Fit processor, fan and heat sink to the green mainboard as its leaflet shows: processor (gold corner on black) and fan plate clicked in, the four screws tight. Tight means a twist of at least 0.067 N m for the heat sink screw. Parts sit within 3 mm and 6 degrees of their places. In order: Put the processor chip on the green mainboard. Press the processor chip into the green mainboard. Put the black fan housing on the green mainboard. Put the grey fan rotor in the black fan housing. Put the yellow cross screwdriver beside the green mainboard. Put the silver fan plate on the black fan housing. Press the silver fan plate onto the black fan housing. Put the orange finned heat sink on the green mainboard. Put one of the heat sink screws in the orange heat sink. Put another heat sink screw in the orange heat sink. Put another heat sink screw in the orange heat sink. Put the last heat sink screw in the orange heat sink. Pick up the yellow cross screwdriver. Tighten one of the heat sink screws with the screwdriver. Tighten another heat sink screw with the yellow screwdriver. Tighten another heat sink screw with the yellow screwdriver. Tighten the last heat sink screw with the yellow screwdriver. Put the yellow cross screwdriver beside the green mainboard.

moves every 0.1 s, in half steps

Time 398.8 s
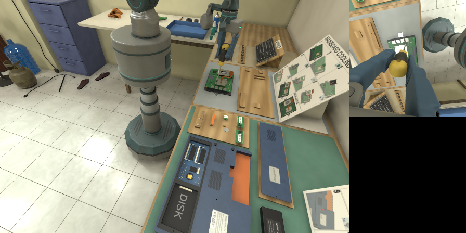C546 R557592440500600501421500562032e504456471

R496496488500382500500
R498498492500422500500
R498496499498466499500
hold
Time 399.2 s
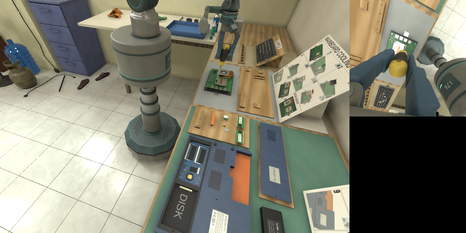C546 R557592438500600500402500520032e504456470

R498496503
hold
hold
R499502502
R498506499
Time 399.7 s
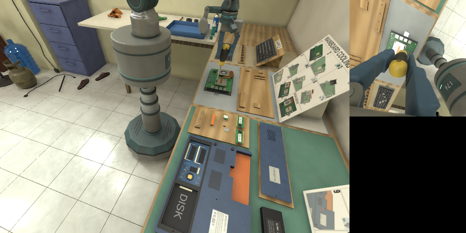C546 R557593438500600500402500520032e504456470

R498508499
R499506502500506500500
R499502509500548500500
R501502514500594500500
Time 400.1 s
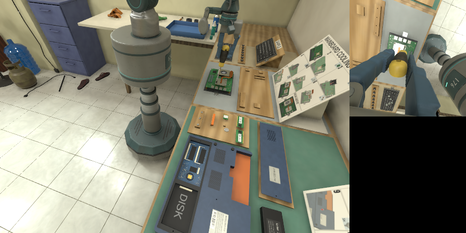C546 R557594439499600500408499540032e505456470

R501502517501622498500
R504502516501626498500
R508502514501626498500
R511502513501628498500
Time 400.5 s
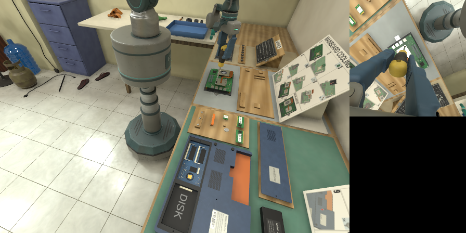C546 R558594441499600500470500596032e506456471

R511502509501628498500
R513502506501628498500
R513502501501626498500
R512502500501628498500
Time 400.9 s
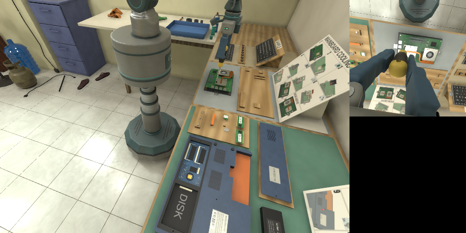C546 R561594442499600500555501584032e507457472

R511502497501628498500
R509502494501628498500
R508502491501626498500
R505502489499628497500
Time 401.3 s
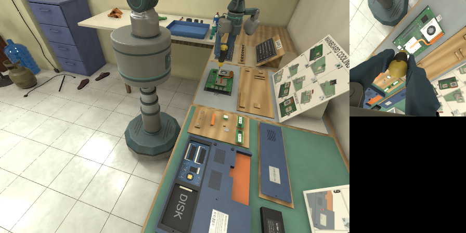C546 R564594440499600500599501512032e509458470

R500502488499628497500
R498502487499628497500
R494502487501628498500
R493502489500628500500
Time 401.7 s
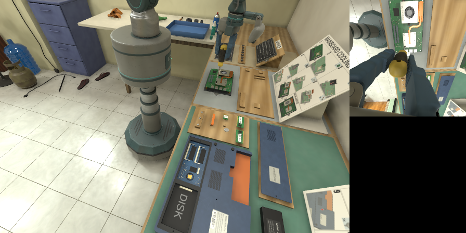C546 R564594437500600501572501431032e509459469

R489502491498628499500
R485502493498628499500
R483502497500628500500
R482500499500620500500
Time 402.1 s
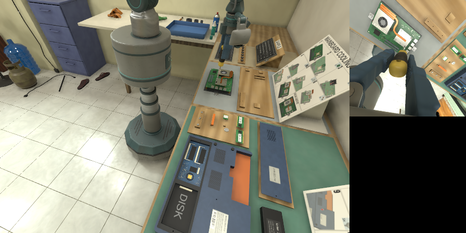C546 R561594435500600500493500400032e508458468

R487496502502578501500
R493492503502526501500
R502490504501458503500
R509490505500406500500
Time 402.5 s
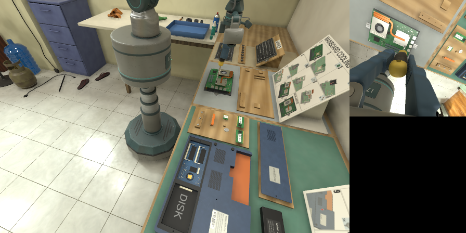C546 R561593435499600500490500401032e507458468

R512494507500380500500
R511496509501376498500
R509498512500374500500
R505498515499374497500
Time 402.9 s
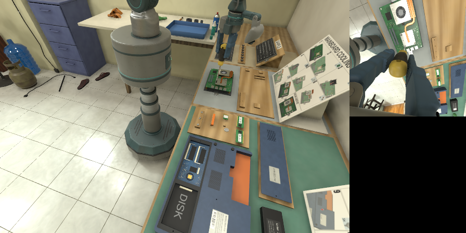C546 R563593437499600500569501428032e508458469

R502498515499374497500
R500496516501376498500
R497496517500374500500
R495496516500374500500
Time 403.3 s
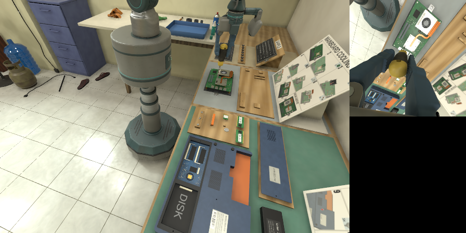C546 R564593440500600500600500507032e508458470

R491496515500374500500
R487496513500374500500
R485498510500374500500
R484498507500374500500
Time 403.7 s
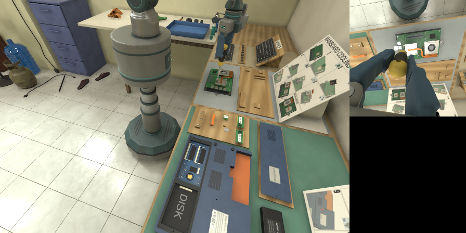C546 R561593442500600501559499581032e507457472

R485498502499374502500
R486498501499374502500
R485498498500374500500
R486496496500374500500
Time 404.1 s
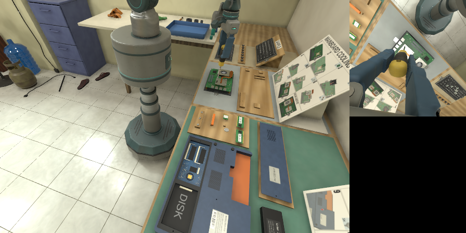C546 R559593442500600501476499597032e505456472

R486496492500374500500
R490496489498374499500
R493498489498374499500
R496496488498380499500
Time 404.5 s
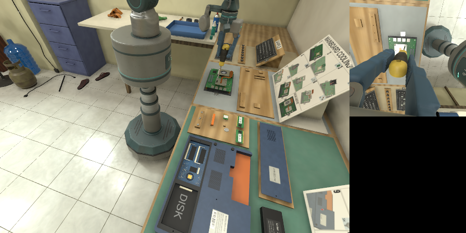C546 R557593439500600501410500544032e504456471

R497496493499422502500
R498496499499468502500
R499498502498494499500
hold
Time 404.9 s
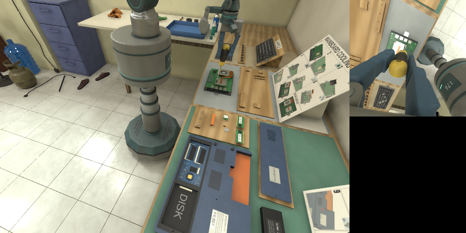C546 R557593438500600500402500520032e505456470

hold
hold
R499500502
R499504502
R499506502
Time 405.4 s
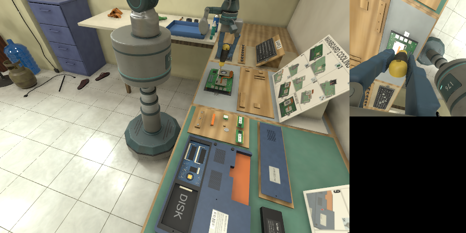C546 R557593438500600500402500520032e505456470

R498504503500506500500
R499504509501548498500
R499504513501594498500
R502500515501620498500
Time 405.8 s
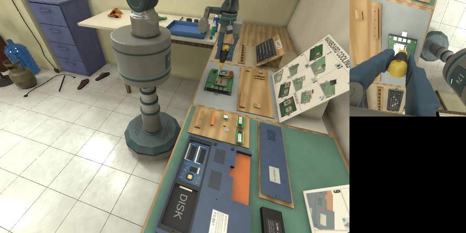C546 R557594439500600500413500549032e505456470

R505500515500626500500
R509500512501628498500
R510500511501628498500
R512500507501626498500
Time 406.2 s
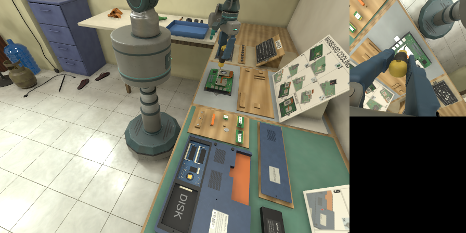C546 R559594442499600500482500598032e506456471

R513500506501626498500
R512500503501626498500
R510500499501626498500
R509500496501626498500
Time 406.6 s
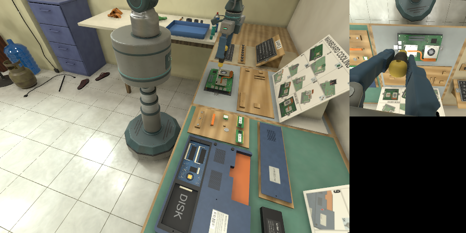C546 R562594442499600500564501577032e508457471

R509500494501628498500
R506500490501628498500
R505500489501628498500
R500500488499626497500
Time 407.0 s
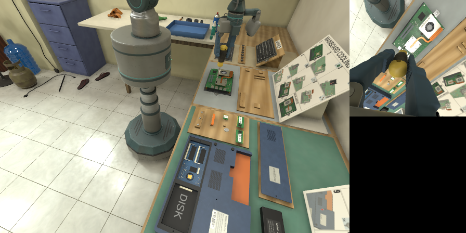C546 R564594440499600501600501500032e509458470

R497500489498626499500
R495500490498626499500
R493500489500628500500
R489500491500628500500
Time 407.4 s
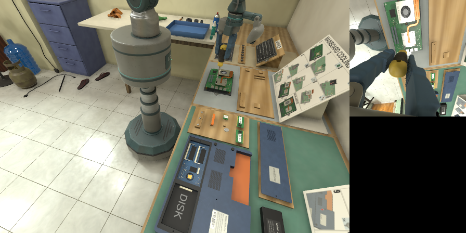C546 R563594437500600500564500423032e509459469

R485500493500626500500
R483500497500626500500
R484500500500618500500
R489496503502578501500
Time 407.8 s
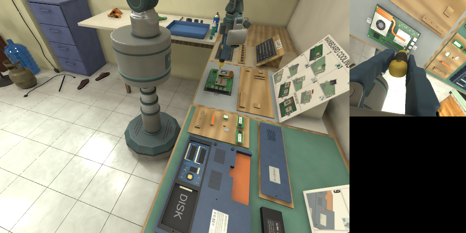C546 R561594435500600500483500401032e507458468

R495490504502524501500
R502488504502458501500
R509490505500408500500
R510496506500380500500
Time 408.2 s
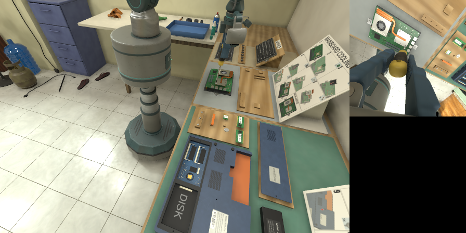C546 R561593436500600501500501400032e507458469

R511496509500374500500
R509496512501374498500
R506496513499374497500
R502498515499374497500
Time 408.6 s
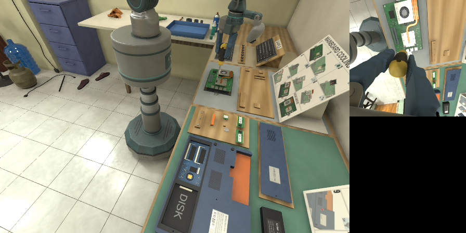C546 R564593437500600500577500436032e508458469

R500498516500374500500
R497498517500374500500
R495496516500374500500
R492496514500374500500
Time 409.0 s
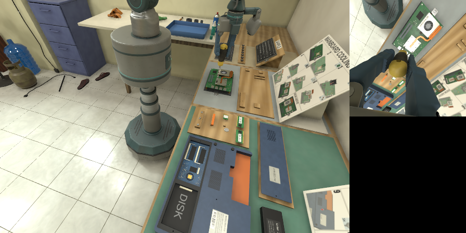C546 R563593440500600500598500518032e508457471

R488496512500374500500
R488498509500374500500
R486496508500374500500
R484496504499374502500
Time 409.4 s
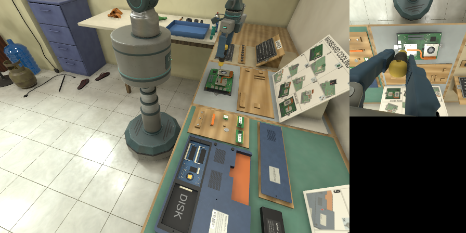C546 R561593442500600501549499587032e506456472

R483498501499374502500
R485498498500374500500
R487498494500374500500
R488496493500374500500
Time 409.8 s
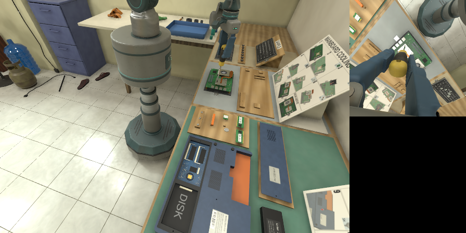C546 R559593441500600501465499594032e505456472

R489496491499374502500
R493496489497374501500
R496498488498382499500
R497498493498422499500
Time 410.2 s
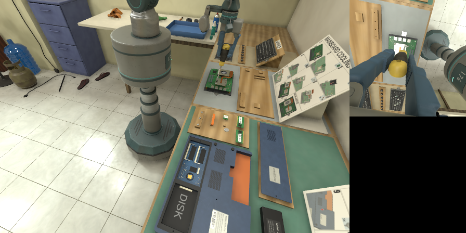C546 R557593439500600500406499534032e505456471

R497498498500468500500
R498496503
R498496503500500500500
hold
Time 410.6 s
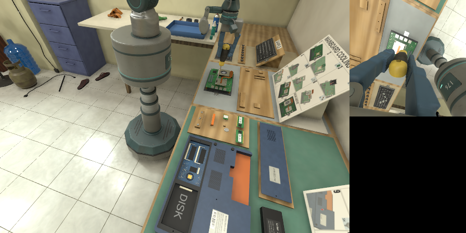C546 R557593439499600500402499521032e505456470

hold
R499500502
R499504502500498500500
R499506502
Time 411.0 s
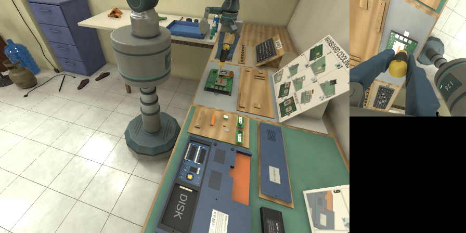C546 R557594438499600500402499520032e505456470

R499506502501508498500
R500504507501548498500
R500500512501594498500
R502500515500620500500
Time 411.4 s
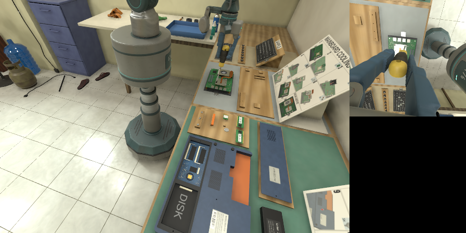C546 R557594440499600500418499558032e506456470

R505500515501628498500
R508500514501628498500
R510500511501628498500
R511500509501626498500
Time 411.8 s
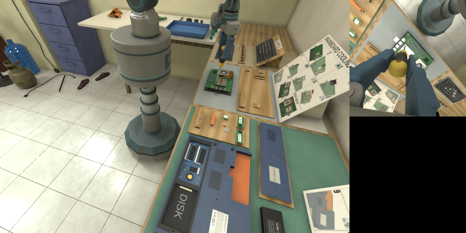C546 R559594442499600500492500600032e506456471

R511500505501626498500
R511500502501628498500
R512500500503628499500
R509500496501628498500
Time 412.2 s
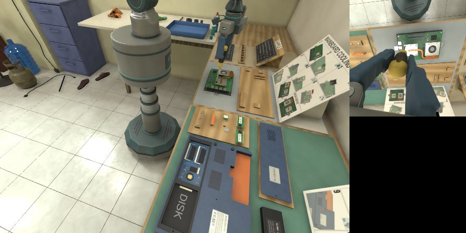C546 R562594442499600500572501570032e508457471

R509500494501626498500
R505500491501626498500
R503500490501628498500
R500500488501628498500
